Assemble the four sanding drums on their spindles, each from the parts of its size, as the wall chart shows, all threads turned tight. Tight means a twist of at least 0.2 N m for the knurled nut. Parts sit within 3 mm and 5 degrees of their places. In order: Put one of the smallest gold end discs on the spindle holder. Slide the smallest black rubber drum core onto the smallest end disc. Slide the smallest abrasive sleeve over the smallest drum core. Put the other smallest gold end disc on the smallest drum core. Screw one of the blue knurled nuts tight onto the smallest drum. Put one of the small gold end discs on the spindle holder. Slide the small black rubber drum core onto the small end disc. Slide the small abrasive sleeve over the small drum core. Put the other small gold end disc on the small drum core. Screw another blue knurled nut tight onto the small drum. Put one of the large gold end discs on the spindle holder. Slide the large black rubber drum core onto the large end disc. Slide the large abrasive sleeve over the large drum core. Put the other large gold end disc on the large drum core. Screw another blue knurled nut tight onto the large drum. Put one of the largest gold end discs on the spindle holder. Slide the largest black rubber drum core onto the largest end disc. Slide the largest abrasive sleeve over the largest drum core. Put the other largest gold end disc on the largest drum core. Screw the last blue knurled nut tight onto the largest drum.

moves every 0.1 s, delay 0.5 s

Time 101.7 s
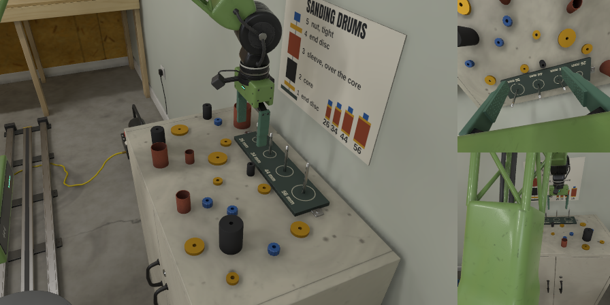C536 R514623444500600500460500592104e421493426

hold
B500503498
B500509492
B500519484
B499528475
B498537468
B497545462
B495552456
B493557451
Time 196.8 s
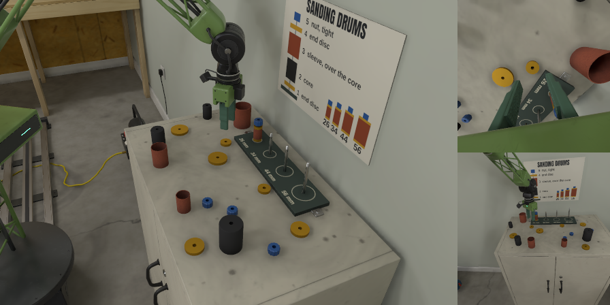C536 R498648488500600500527500596045e409513489

R500510500
R500504500
hold
R500500500
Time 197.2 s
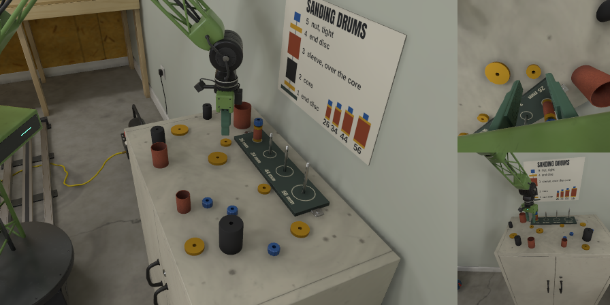C536 R498654488500600500501500600045e411515489

hold
hold
hold
R500507500
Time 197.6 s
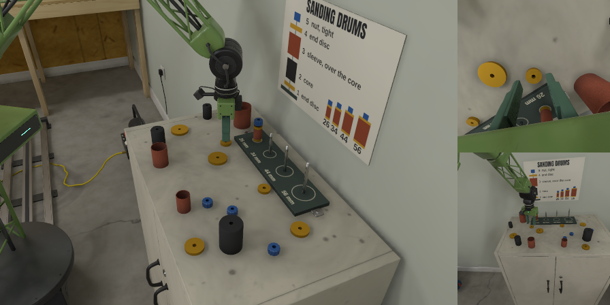C536 R498658488500600500498500600045e412516489

R500513500500499500500
R501516500
R500513500
R500509500
hold
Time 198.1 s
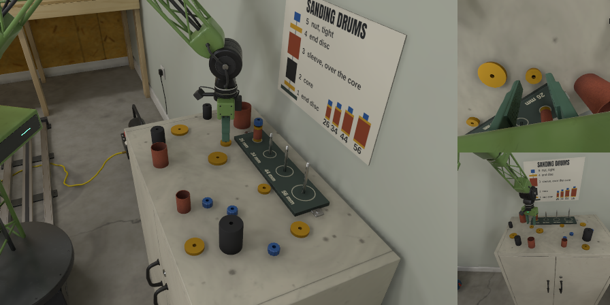C536 R498659488500600500498500600045e413517489

hold
R500500500500500500479
hold
hold
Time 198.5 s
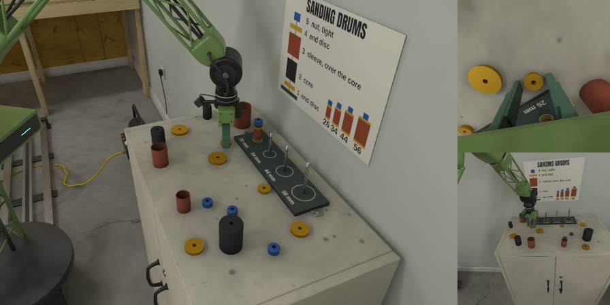C536 R498664488500600500497500600045e416520489

hold
hold
hold
R500489499500499500500
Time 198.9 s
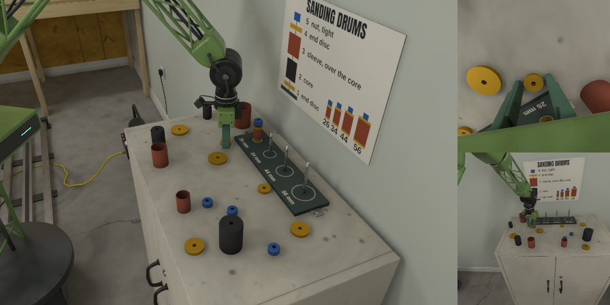C536 R498665488500600500497500600033e416520489

R501476499500497500500
R506463497500493500500
R513457493500490500500
R523458487500488500500
R532465482500486500500
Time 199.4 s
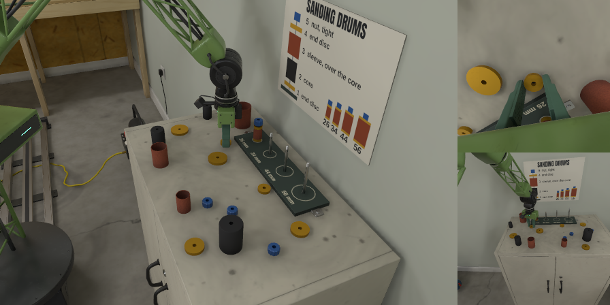C536 R498664488500600500497500600033e415519489

R541479479500486501500
R545488477500487500500
R544496477500488499500
R538501479500491499500
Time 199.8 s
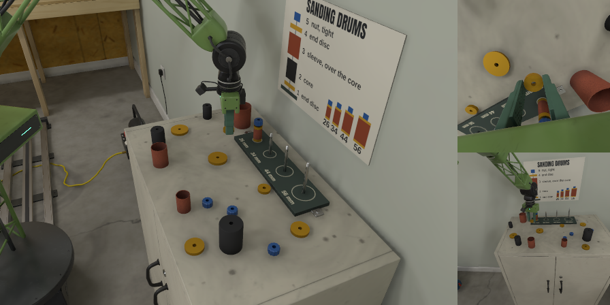C536 R502647486500600500485500599033e410514487

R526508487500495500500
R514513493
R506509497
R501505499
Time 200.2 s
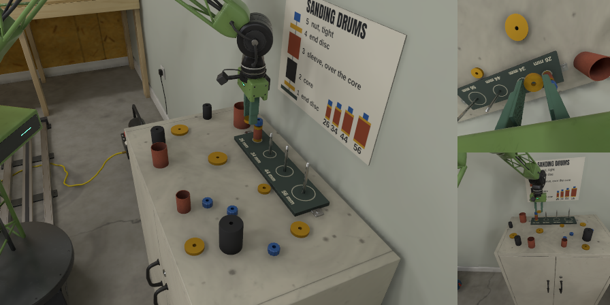C536 R520638477500600500465500594033e419523482

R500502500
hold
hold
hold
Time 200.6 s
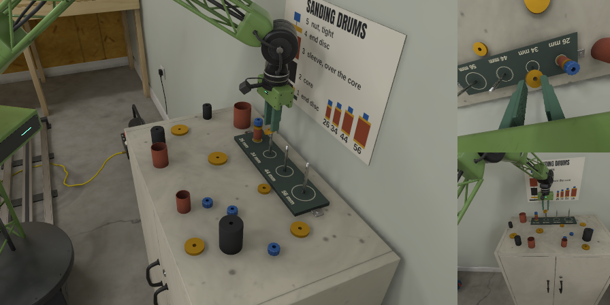C536 R530641472499600500458499591024e425531480

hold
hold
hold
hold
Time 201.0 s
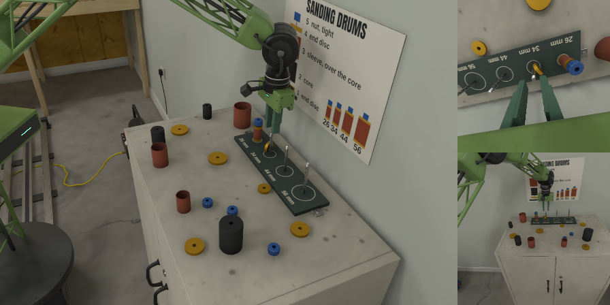C536 R530642472500600500459500591024e425531479

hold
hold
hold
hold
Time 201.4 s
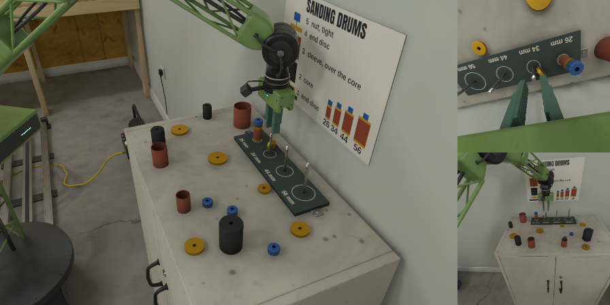C536 R530642472500600500459500591024e425531479

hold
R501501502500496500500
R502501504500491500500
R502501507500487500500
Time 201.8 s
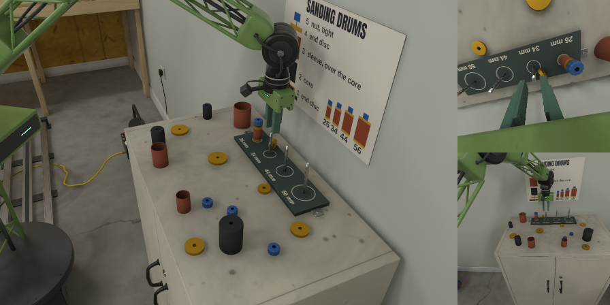C536 R530642472500600500459500591024e425531479

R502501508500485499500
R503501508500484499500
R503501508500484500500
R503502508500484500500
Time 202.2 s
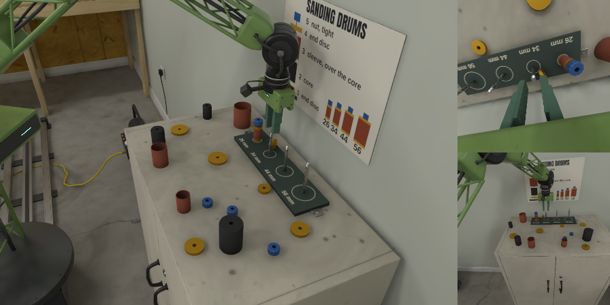C536 R530642473500600500455500589024e426531480

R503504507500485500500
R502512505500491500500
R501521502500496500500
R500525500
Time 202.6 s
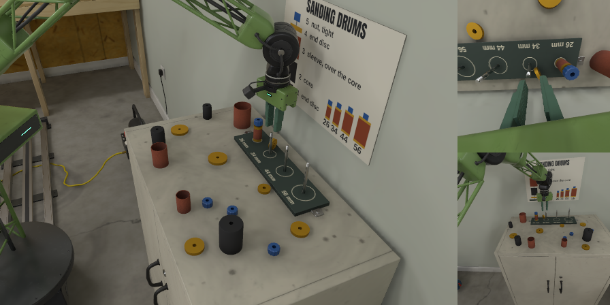C536 R531643476500600500435500576024e426532482

R500525500
R500522500
R500517500
R500510500
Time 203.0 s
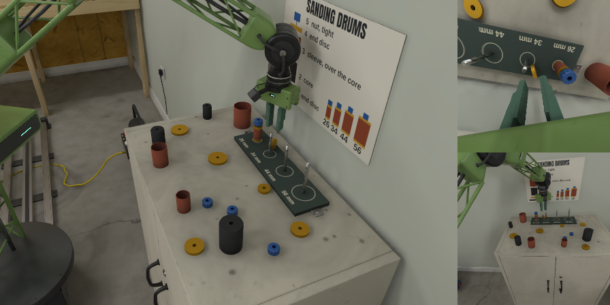C536 R532647479500600500423500563024e428535483

R500505500
hold
R499501500500500500476
hold
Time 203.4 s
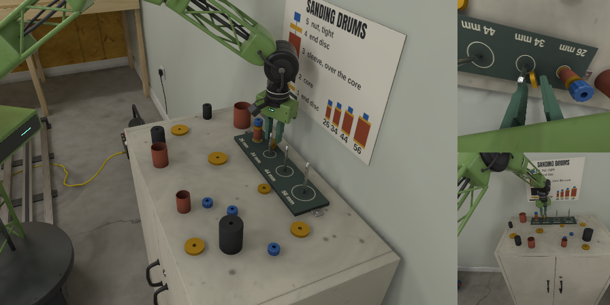C536 R532657479500600500422500563024e431539483

R500500500
hold
hold
hold
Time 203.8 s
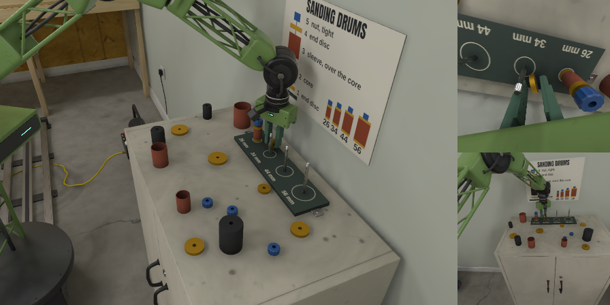C536 R532659479500600500422500563024e431539483

hold
hold
R500488500
R500475500
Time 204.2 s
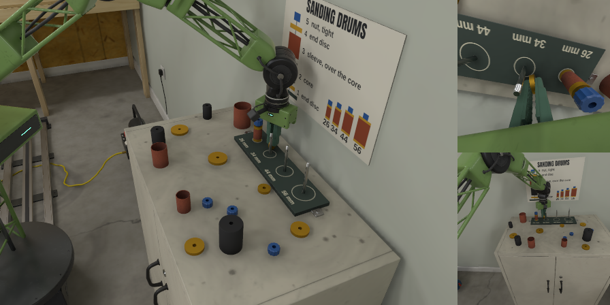C536 R532659479500600500422500563008e431539483

R500462500
R500456499
R494459494498502498500
R487468487496504496500
R477482478493507494500
R471495470491509491500
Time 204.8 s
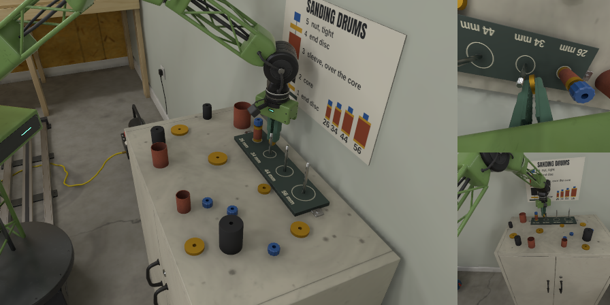C536 R532652479500600500422500563008e428535483

R471503470489509490500
R475509474488509490500
R483516480487508490500
R489520484487507490500
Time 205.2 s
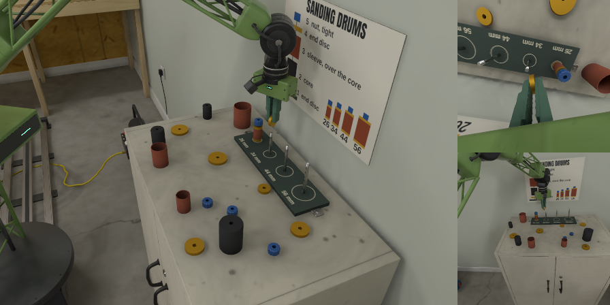C536 R528636474505600496425506566008e418523482

R492520488487506491500
R493518490488505492500
R494518491489505493500
R495522491489504493500
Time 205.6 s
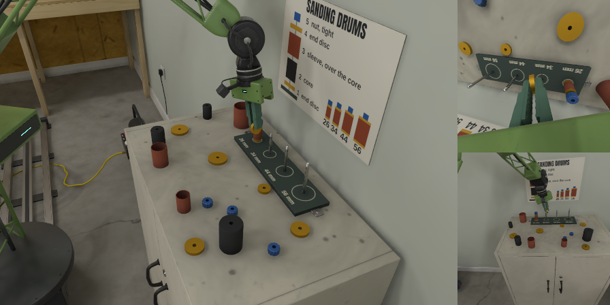C536 R517638462519596478438528573008e409513482

R496524492489503493500
R498525494490502494500
R500524497492501495500
R501518499495500497500
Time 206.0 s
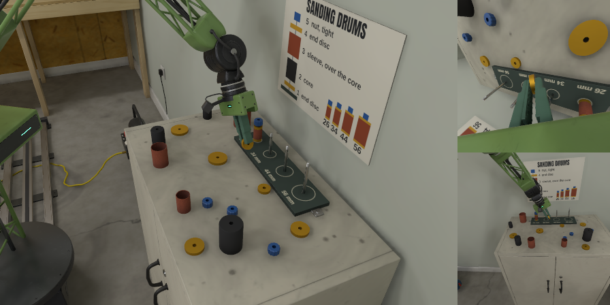C536 R513646456529587460449549571008e410514485

R500510500
hold
R500501500500500500510
R500500500500500500506
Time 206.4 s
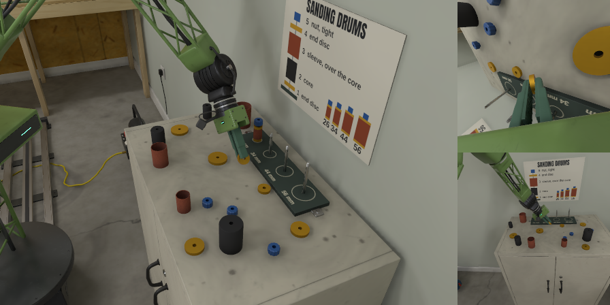C536 R512657453535577447458564564008e417520488

hold
hold
hold
hold
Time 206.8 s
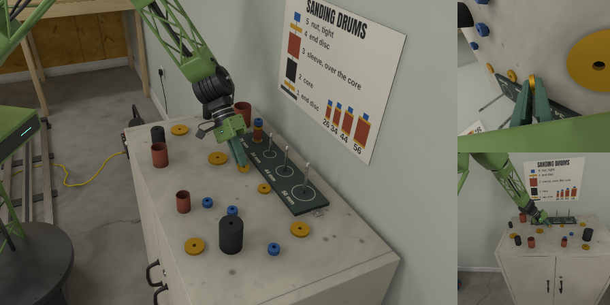C536 R512661453536575444459567562008e418522489

hold
R499500502
R497500504
R496500507
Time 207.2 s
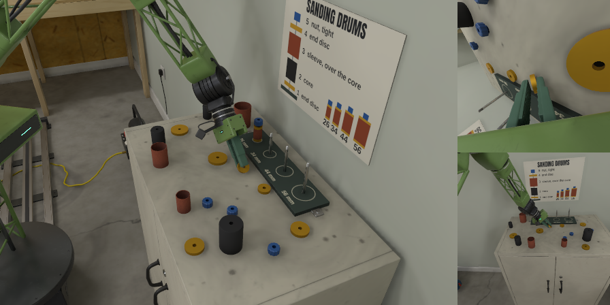C536 R512661453536575444459567562014e418522489

R495500508
R495499509
R495498509
R495495507503500502500
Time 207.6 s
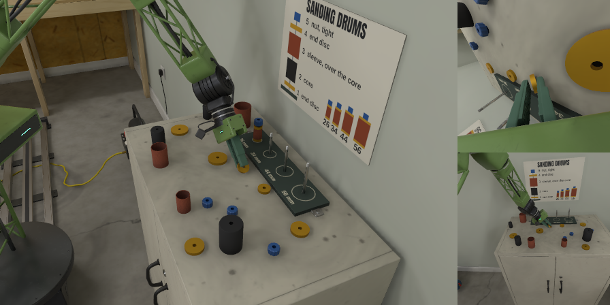C536 R511661454536575444459567562014e418522489

R496492505507500504531
R497491503510501506500
R499493503512501508500
R500495501512500508500
